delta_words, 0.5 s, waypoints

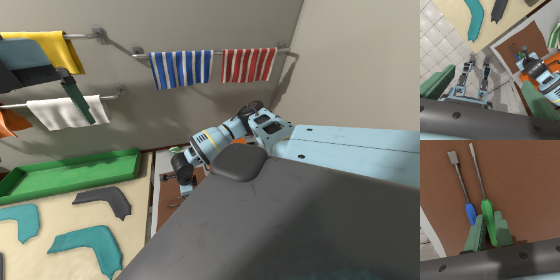R -100 608 334, 0 100 1, -26 -1 97, 16. L -266 137 180, 0 100 0, 58 0 81, 110. Base. Head -54 40. Camera 1415, 0 64 76, 100 0 0

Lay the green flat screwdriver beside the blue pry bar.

R down 7 close 16 L right 0 B500500500
